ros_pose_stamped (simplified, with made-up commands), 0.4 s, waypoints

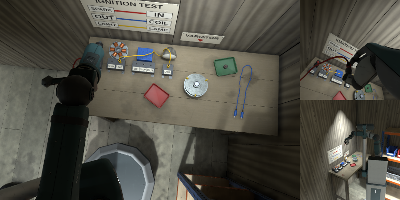R 219 495 516, -10 13 -99, 52 85 6, 1, tips 18 35 106, 19 58 109, 6 45 63. Base. Camera 330 216 1222, 4 17 -98, 97 -25 -1
pose: {position: {x: 0.2188, y: 0.4946, z: 0.5160}, orientation: {x: -0.266, y: -0.960, z: -0.049, w: 0.068}}
gripper: {position: 0.0015}
thumb: {thumb_x: 0.0179, thumb_y: 0.0347, thumb_z: 0.1064}
index: {index_x: 0.0186, index_y: 0.0575, index_z: 0.1087}
middle: {middle_x: 0.0062, middle_y: 0.0449, middle_z: 0.0627}
base: {forward: 0.0000, left: 0.0000, turn_left: 0.000}

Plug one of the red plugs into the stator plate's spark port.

pose: {position: {x: 0.3131, y: 0.4570, z: 0.4447}, orientation: {x: -0.407, y: -0.903, z: -0.095, w: 0.101}}
gripper: {position: 0.0000}
thumb: {thumb_x: 0.0208, thumb_y: 0.0585, thumb_z: 0.0904}
index: {index_x: 0.0243, index_y: 0.0335, index_z: 0.0877}
middle: {middle_x: 0.0062, middle_y: 0.0449, middle_z: 0.0628}
